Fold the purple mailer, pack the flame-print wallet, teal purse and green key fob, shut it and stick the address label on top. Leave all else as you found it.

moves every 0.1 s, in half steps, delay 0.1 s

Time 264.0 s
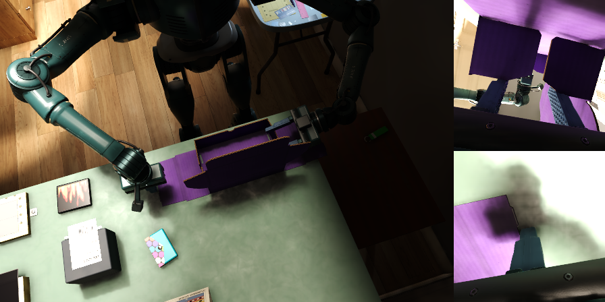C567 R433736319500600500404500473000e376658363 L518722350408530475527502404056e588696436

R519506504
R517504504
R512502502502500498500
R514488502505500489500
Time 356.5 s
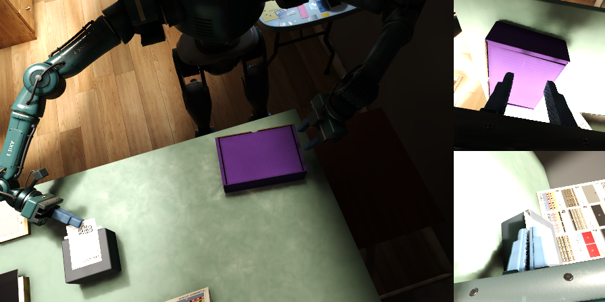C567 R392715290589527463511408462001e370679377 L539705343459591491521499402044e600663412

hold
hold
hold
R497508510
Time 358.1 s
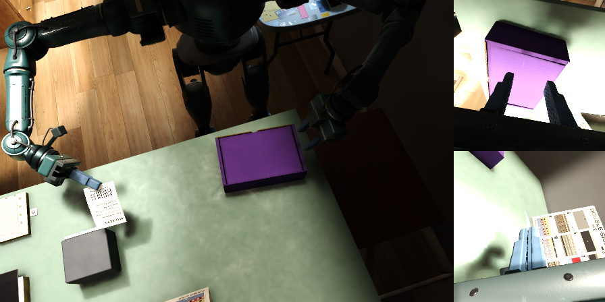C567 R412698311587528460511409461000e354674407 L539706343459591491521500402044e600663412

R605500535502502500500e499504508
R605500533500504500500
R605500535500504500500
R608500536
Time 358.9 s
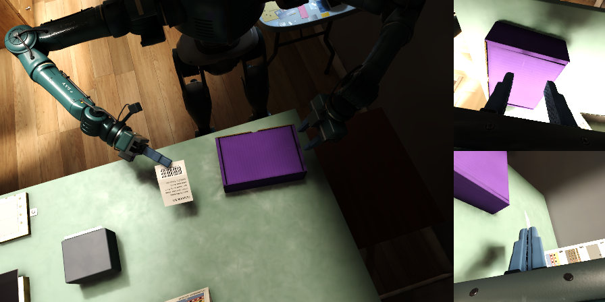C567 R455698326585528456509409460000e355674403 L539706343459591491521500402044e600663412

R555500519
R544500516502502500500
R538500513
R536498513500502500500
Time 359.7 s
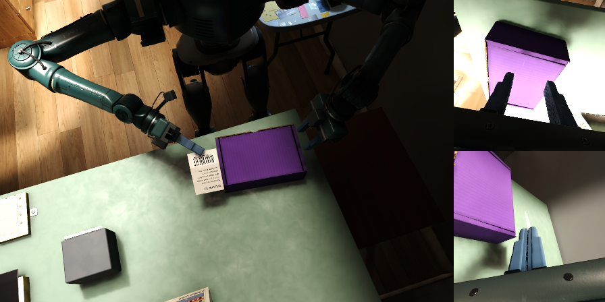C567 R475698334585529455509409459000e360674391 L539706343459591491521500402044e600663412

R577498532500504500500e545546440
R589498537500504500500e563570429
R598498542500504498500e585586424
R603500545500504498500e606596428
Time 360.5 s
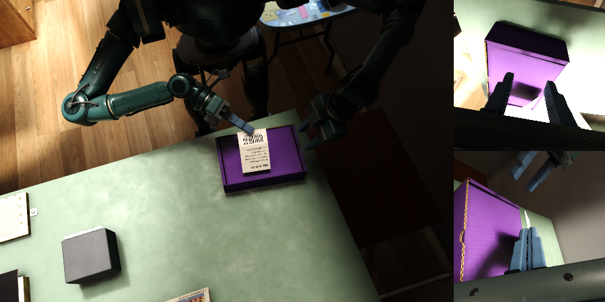C567 R506698347582529451507409459000e387699367 L539706343459591491521500402044e600663412

hold
R502518502504500499500e503520508
R504534503508500501500e506538513
R505540505508500501500e509546519
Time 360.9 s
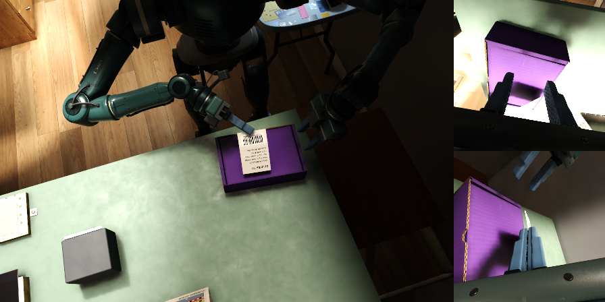C567 R506700347582530452507410457000e387700368 L539706343459591491521500402044e600663412

R503538508506500501500e505544522 L494500497
R499538510e504546528 L464506487
R497538510e500548532 L432512475500502500500
R497538510e500546534 L415514467500504500500
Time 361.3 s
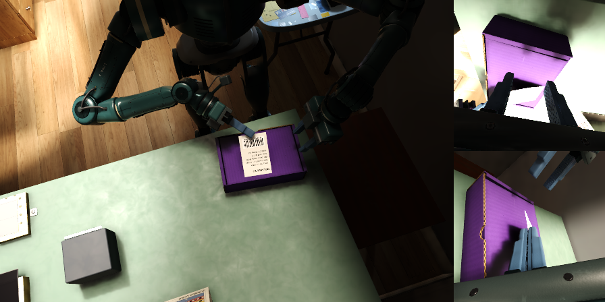C567 R506708349582532453508412454000e388710372 L534706341459591491521500402044e598663410

R499536510e500540532 L415514465500506500500
R499524508e501526522 L415518469
Re499510510 L418526472500504500500
L424540478
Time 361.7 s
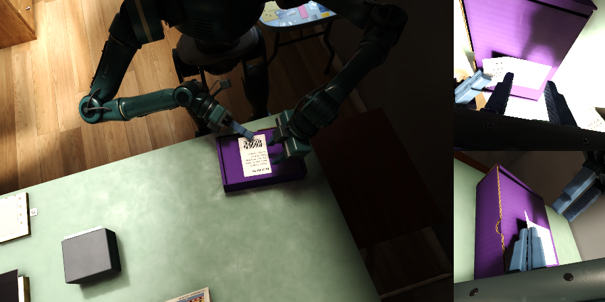C567 R506714350582532453507412454000e388718379 L516710334459591493517500402044e586664399

L440548486
L465548492
L490536497
L500520500
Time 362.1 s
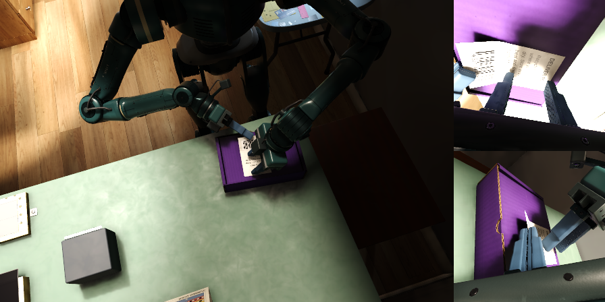C567 R506714350582532453507412454000e388718379 L505719332459591493516500401044e577668392

hold
hold
R500496500498500500514
hold
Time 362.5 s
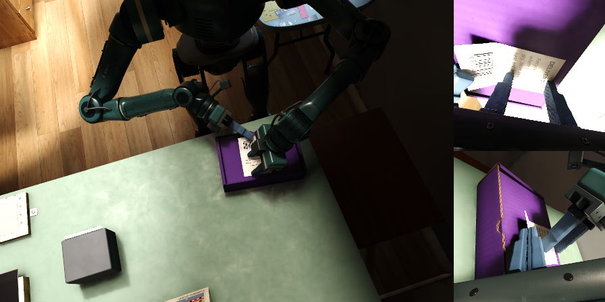C567 R506714350582532453508412453001e388718379 L505720332458591493516500401044e577669392

hold
R500502500
R499502504506500501500
R498500516514500502500e506510503
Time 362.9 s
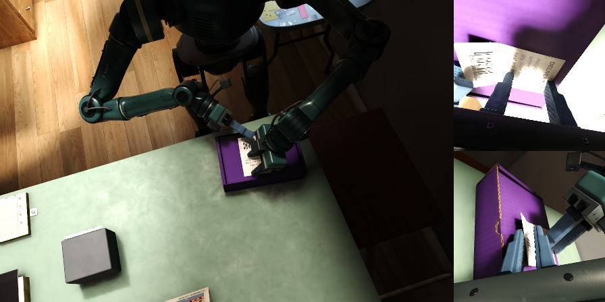C567 R506714351582532453508412454014e389718379 L505720332458591493516500401044e577669392

R495494525521500503500e515518506
R495490527525500505500e520520501
R491482521527500505540e515502490
R479472513531500504540e499480480
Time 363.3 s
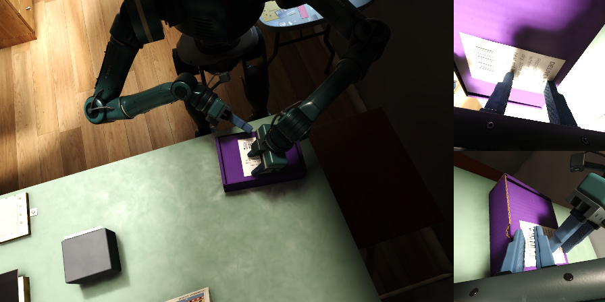C567 R505712356581541459510420440015e391721379 L505720332458591493516500401044e577669392

R460462499529500504540e473456481 L499498508
R437458484521500503540e443438495 L497478525
R424454476517500504533 L493472539
R420452474516500502500 L493488551
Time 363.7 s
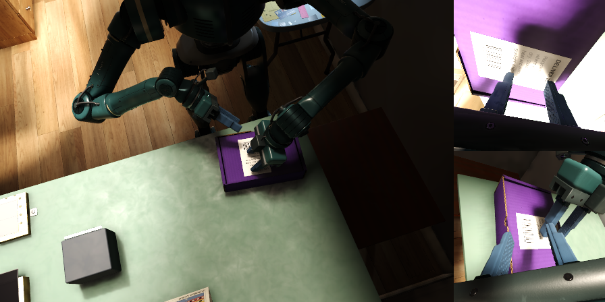C567 R495705355580550467512433427051e386713377 L505717335459591493516500401044e579668393

R419452470516500502500 L494514543e522496515
R419456470514500502500 L499530522e511506507
R439464478512500500500 L499526504e502506502
R470482490 L500516500e500504500
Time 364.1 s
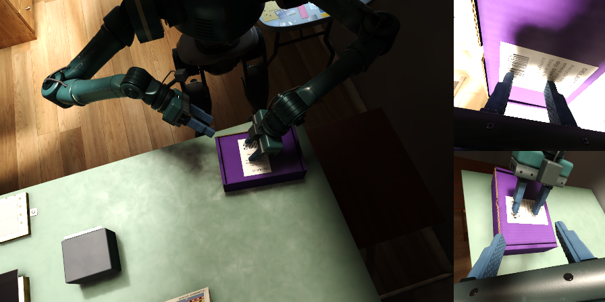C567 R478695349579555472513441420071e370698383 L504720342459591493517500401044e583666395

L502486500
L504444501
L525416505500500500536
L559426517
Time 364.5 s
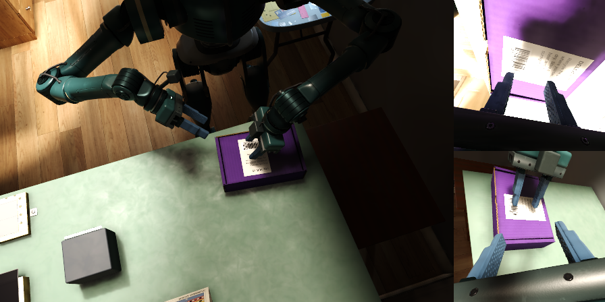C567 R476693348579555473513443419071e368695385 L505713342458591493516500401044e583664396

L586452523
L600466523
L602472525
L602474527
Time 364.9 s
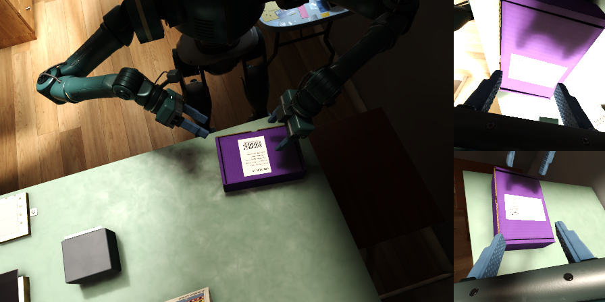C567 R476693348579555473513443419071e368695385 L523703347459591492517499401078e593661405

L600474525e546496561
L600474525e540494559
L579480520
L539490509
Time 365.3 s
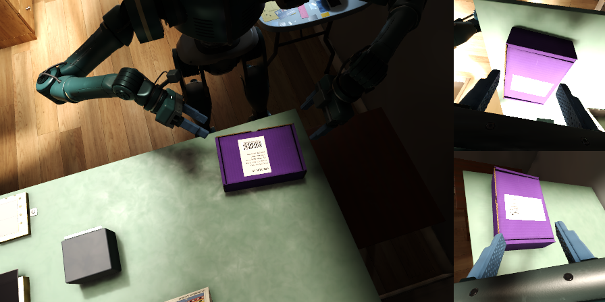C567 R476693348579555473513443419071e368695385 L544697352458591492517499401080e604660418

hold
hold
hold
hold
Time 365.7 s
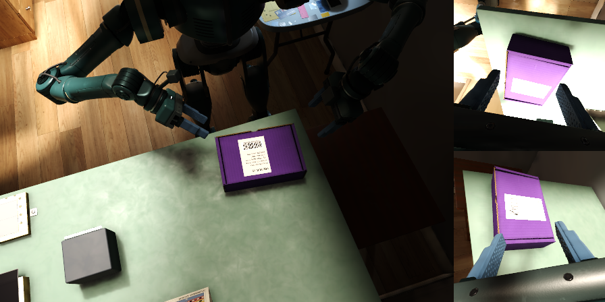C567 R476693348579555473513443419071e368695385 L547697353458591493516500401080e605660421

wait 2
R500498502
hold
R500500500
hold
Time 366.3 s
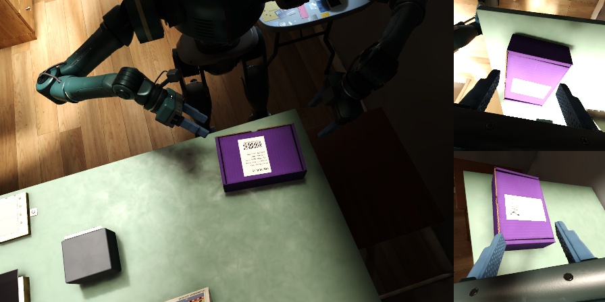C567 R476693349579555473513443419071e368695384 L547697353459591493516500401080e605660421

hold
hold
hold
hold
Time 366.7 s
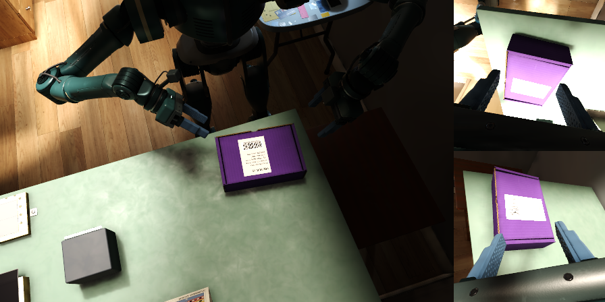C567 R476693348579555473513443419071e368695385 L547697353459591493516500401080e605660421

hold
hold
hold
hold
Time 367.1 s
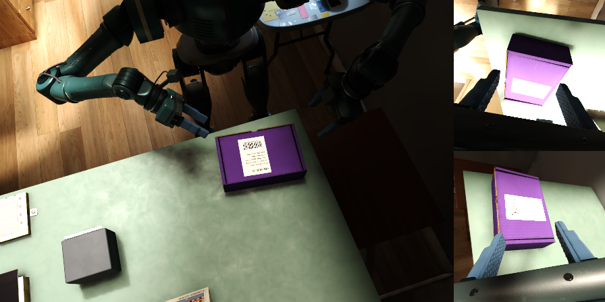C567 R476693348579555473513443419071e368695385 L547697353459591493516500401080e605660421

done
